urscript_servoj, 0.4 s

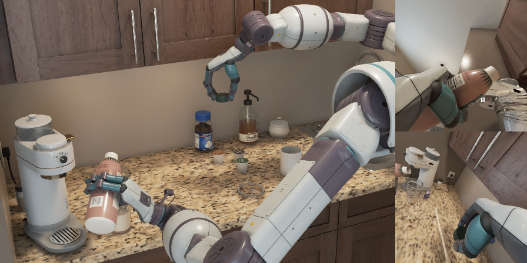R joints 111 3 -85 92 -107 69 -132, 597 331 358, 1 -1 -100, 70 71 0, 34, tips 22 29 153, 29 83 155, 5 83 155. L joints -25 56 16 107 114 94 -41, 397 814 207, 50 87 0, 43 -24 -87, 40, tips 21 -30 151, 29 -95 152, 5 -85 152. Torso joints 550. Camera -915 1001 867, 87 -33 -36, -37 -93 -4
servoj([1.9415, 0.0590, -1.4861, 1.6123, -1.8701, 1.2112, -2.2980]) # right
rq_move(183) # right
set_thumb([0.022, 0.029, 0.153]) # right
set_index([0.029, 0.083, 0.155]) # right
set_middle([0.005, 0.083, 0.155]) # right
servoj([-0.4364, 0.9793, 0.2785, 1.8666, 1.9983, 1.6405, -0.7180]) # left
rq_move(170) # left
set_thumb([0.021, -0.030, 0.151]) # left
set_index([0.029, -0.095, 0.152]) # left
set_middle([0.005, -0.085, 0.152]) # left
set_torso([0.550])

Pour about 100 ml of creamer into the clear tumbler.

servoj([1.9421, 0.0617, -1.4854, 1.6174, -1.8707, 1.2116, -2.2952]) # right
rq_move(214) # right
set_thumb([0.026, 0.072, 0.137]) # right
set_index([0.029, 0.054, 0.144]) # right
set_middle([0.007, 0.068, 0.149]) # right
servoj([-0.4294, 0.8965, 0.3260, 1.9887, 2.0434, 1.6494, -0.6004]) # left
rq_move(202) # left
set_thumb([0.026, -0.069, 0.139]) # left
set_index([0.029, -0.068, 0.148]) # left
set_middle([0.006, -0.078, 0.150]) # left
